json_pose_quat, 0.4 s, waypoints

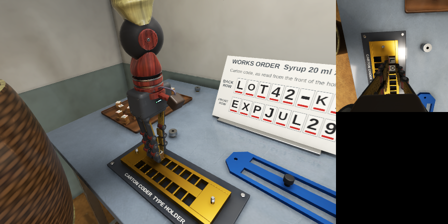R 310 -277 51, 0 1 -100, 91 -41 0, 19. Base. Camera -24 -451 370, 81 33 -49, 32 -94 -9
{"arm": {"position": [0.310, -0.277, 0.051], "rotation": [0.004, -0.838, -0.545, -0.002], "gripper": 0.019}, "base": [0.000, 0.000, 0.000]}

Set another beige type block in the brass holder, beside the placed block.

{"arm": {"position": [0.310, -0.278, 0.051], "rotation": [0.000, -0.838, -0.545, -0.001], "gripper": 0.030}}
